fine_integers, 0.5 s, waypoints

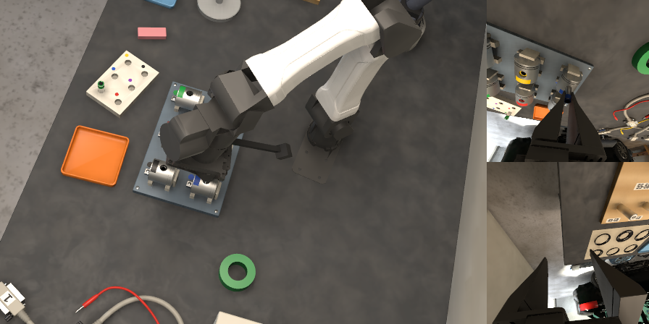R 352 -325 127, 37 19 -91, -30 95 8, 75. L 224 508 77, 25 10 -96, -30 95 2, 11. Camera 128 1020 1205, 4 -44 -89, -92 -37 14
35208,-32501,12684,-3987,26968,1962,7500,22387,50850,7748,-4311,28464,855,1075

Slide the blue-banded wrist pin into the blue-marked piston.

35214,-32494,12692,-3990,26966,1960,7500,22347,50885,7062,-4312,28464,855,2475
